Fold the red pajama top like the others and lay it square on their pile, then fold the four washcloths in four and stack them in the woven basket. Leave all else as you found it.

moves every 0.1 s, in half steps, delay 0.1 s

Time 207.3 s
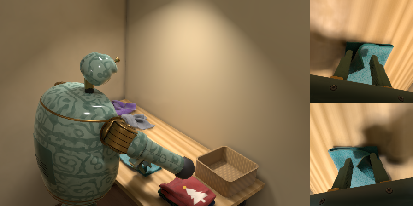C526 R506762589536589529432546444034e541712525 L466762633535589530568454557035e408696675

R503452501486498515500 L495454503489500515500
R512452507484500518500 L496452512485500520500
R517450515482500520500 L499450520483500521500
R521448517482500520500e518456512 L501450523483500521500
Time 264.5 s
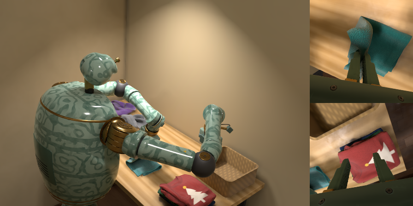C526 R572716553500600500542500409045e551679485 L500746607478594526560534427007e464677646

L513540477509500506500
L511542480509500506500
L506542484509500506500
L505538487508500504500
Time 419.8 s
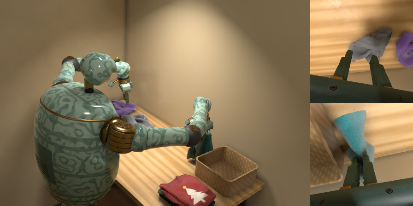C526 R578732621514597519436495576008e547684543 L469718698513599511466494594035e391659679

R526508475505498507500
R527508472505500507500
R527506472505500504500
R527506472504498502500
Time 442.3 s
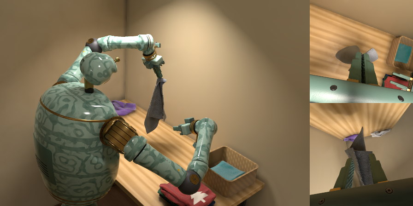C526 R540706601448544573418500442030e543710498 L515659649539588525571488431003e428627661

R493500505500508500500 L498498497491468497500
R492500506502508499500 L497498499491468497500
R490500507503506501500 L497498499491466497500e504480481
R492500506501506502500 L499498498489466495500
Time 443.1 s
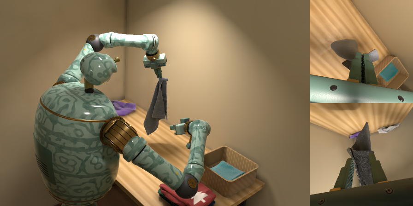C526 R536707604456542580412500452030e541714496 L515659649529591529595477478003e431620654

R492500506500508500500 L497498499489468495500
R492500506500508500500 L497498499489468495500
R492500506503506501500 L497500499490466492500
R491500504503506501500 L500498500490466492500e498488487
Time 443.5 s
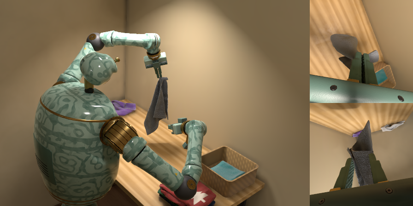C526 R535707605461541582410500457030e540715496 L514658649525593529596473505003e431617651

R492500503501506502500 L498498501490468492500
R492500503501506502500 L497498499490468490500
R493500505502506499500 L499498498490468490500
R493498505502506499500 L498498501489470491500
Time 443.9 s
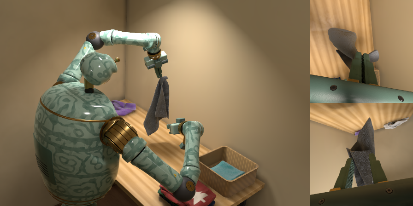C526 R533707606464540585408500461030e539716495 L515658649524593528589468531003e431615649

R492498503501506502500 L500498500490472492500
R495500503501504502500 L498498501492472491500e499502503
R495500503502504499500 L497498499493474493500
R494500502502504499500 L498500501493478493500
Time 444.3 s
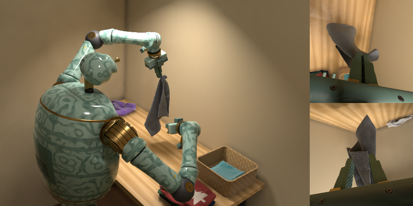C526 R532707608468539586406500465030e538717495 L515658649524593526577465553003e431614648

R494500502501504502500 L499498498493480493500
R496498501501504502500 L499498498494482495500
R497498502 L500498500495484496500e501504504
R497500502500502500500 L498498501495486496500
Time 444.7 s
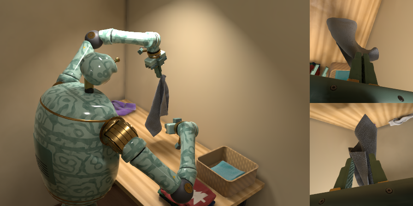C526 R531708608470538588405500468030e537718495 L514658649525594525566465566003e430614648

R497500502500502500500 L498500501498490497500e500506507
R497500499 L497500499499494498500
L499498498
hold
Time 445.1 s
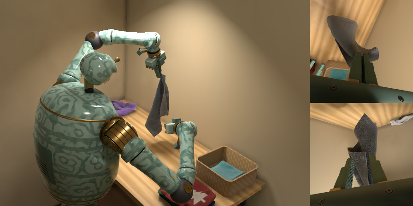C526 R531708609471538588405500469030e537719495 L514658650525594524560466572003e430615649

hold
hold
hold
hold
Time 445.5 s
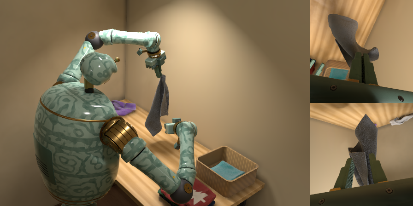C526 R531708608471538588405500469030e537719495 L514658650525594524560466572003e430615649

hold
hold
hold
R497498502500504500500 L497500499500496500500
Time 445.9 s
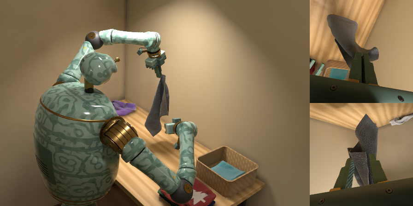C526 R531708608471538588405500469030e537719495 L514658650525594524560466572003e430615649

R496498505500506500500 L497500499499490498500
R494498509500506500500 L497500499499486498500
R492498510500508500500 L497502499500482500500
R492498513500510500500 L497502502500478500500e507500493
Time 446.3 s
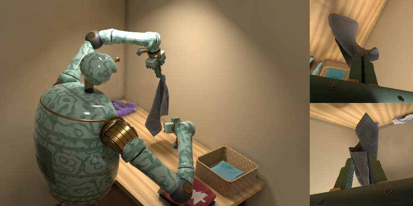C526 R530708610475538589404500473030e536719496 L514658650523594526553466577003e430614648

R491498516500512500500 L496502501499474498500e509504499
R490496517500512500500 L496504501499474498500
R490496517502512499500 L496504501499474498500e508500494
R491498516502512499500 L494502499499474498500e509504499
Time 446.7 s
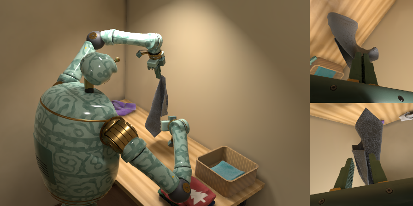C526 R528707614483538591402500482030e535721499 L513659650518594529537466586003e432614647

R491498516500512500500 L496502501499472498500
R490498517500512500500 L496502501499472498500
R490498517500512500500 L496500501501472497500e509500492
R490500517500512500500 L496502501501470497500
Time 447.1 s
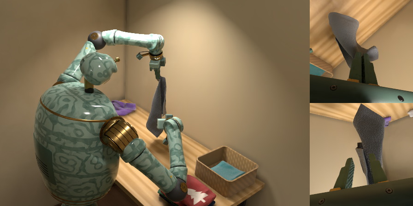C526 R526707618492537592400500491030e533725504 L513660650513594532518466592003e434614645

R491498518500512500500 L496504501499470498500e510502493
R492498517500512500500 L496500501499472496500e509504499
R491500516500512500500 L494500502499472496500e507504500
R493500514500512500500 L494500502499474498500
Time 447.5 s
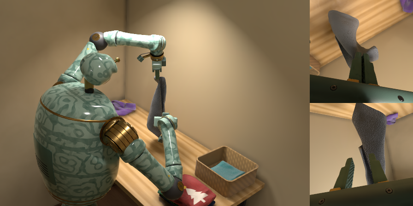C526 R524707622501538593400500501030e530728510 L512661651508594534496467594003e436615644

R493498512500510500500 L497500499499480498500e511504498
R494498509500506500500 L499500498501484497500
R496500508500504500500 L497500499500486500500e505508504
L497500499500492500500
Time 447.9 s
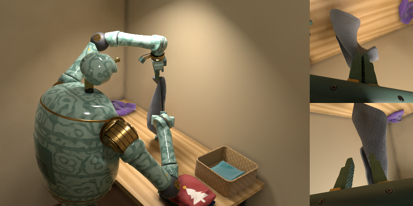C526 R523707624507538592400500507030e527730515 L511661651504594534481467593003e438615644

hold
hold
R499498498
hold
hold
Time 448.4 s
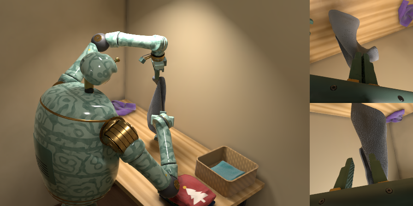C526 R523707625507538592400500508030e526731516 L511661651503594534479467592003e438616644

hold
hold
hold
hold
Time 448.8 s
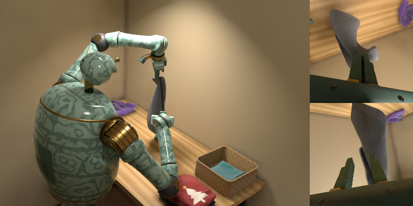C526 R523707625507538592400500508030e526731516 L511661651503594534479467592003e438616644

hold
hold
hold
hold
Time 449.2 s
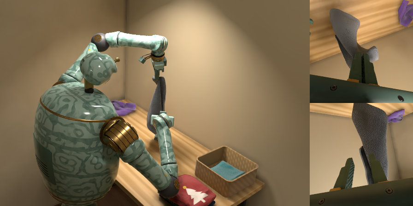C526 R523707625507538592400500508030e526731516 L511661651503594534479467592003e438616644

hold
R505500514504498499500
R512502528506494498500
R517502539507492500500
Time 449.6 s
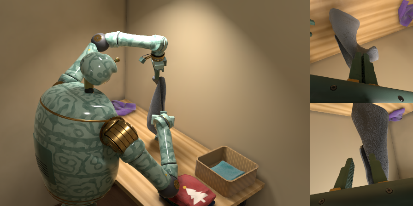C526 R524707627506536593400500506030e526731516 L511661651503594534479467592003e438616644

R519502545510490500500
R518502548512490499500
R520502547512490499500
R518500541512490499500
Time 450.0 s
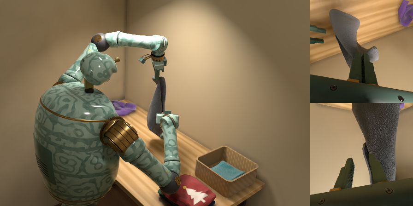C526 R528708637499529596400500499030e527729520 L511661651503594534479467592003e438616644

R514500531509492499500
R508500516
R502500503501500502500
hold
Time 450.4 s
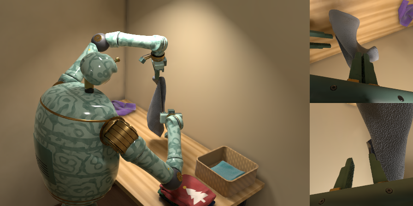C526 R531708643494524597400501494030e529727523 L511661651503594534479467592003e438616644

hold
hold
hold
R497500499
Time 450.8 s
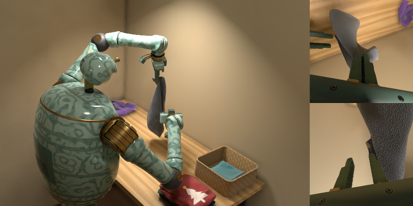C526 R531708643494524597400500494030e529727523 L511661651503594534479467592003e438616644

hold
R497500499
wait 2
R493498500
R487498502
R487500509
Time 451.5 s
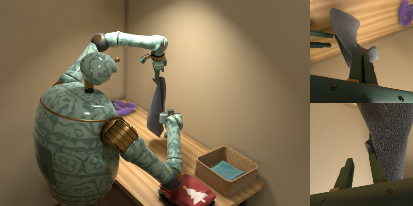C526 R530709643494524597400500494030e529727524 L511661651503594534479467592003e438616644

R490502517
R495502521
R499502523
R500504524
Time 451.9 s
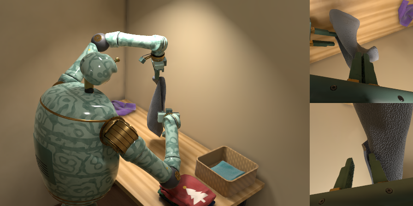C526 R528709646494524597400500494030e527727527 L511661651503594534479467592003e438616644

R501504523
R501502519
R502502513
hold
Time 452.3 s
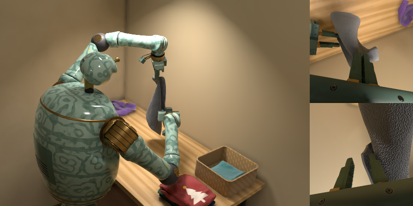C526 R528710651494524597400500494030e527726531 L511661651503594534479467592003e438616644

hold
hold
hold
hold
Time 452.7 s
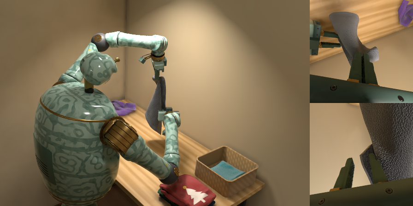C526 R529710652494524597400500494030e526726532 L511661651503594534479467592003e438616644

hold
hold
hold
hold
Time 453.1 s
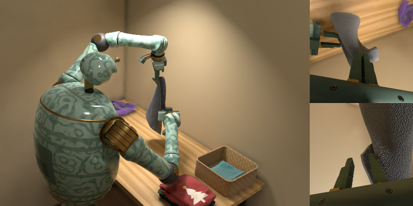C526 R529710652494524597400500494030e526726532 L511661651503594534479467592003e438616644

hold
hold
hold
hold
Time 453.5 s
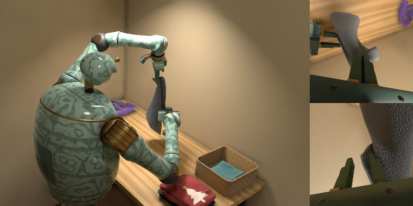C526 R529710652494524597400500494030e526726532 L511661651503594534479467592003e438616644

hold
hold
R501498504
R502498511
R503498512
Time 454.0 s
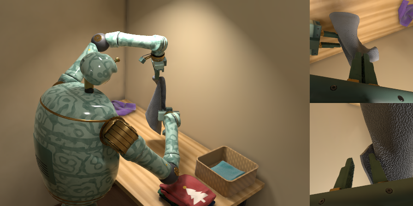C526 R529710653494524597400500494030e527726532 L511661651503594534479467592003e438616644

R502498511
R502500506
hold
hold
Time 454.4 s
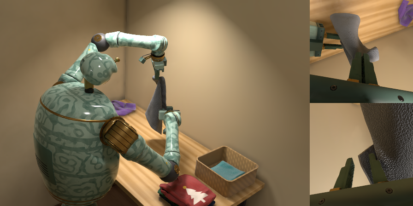C526 R530710655494524597400500494030e527725534 L511661651503594534479467592003e438616644

hold
hold
hold
R500498500500500500470
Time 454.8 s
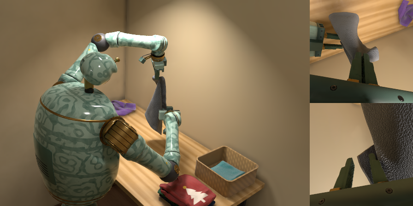C526 R530710655494524597400500494030e527725534 L511661651503594534479467592003e438616644

hold
hold
hold
hold
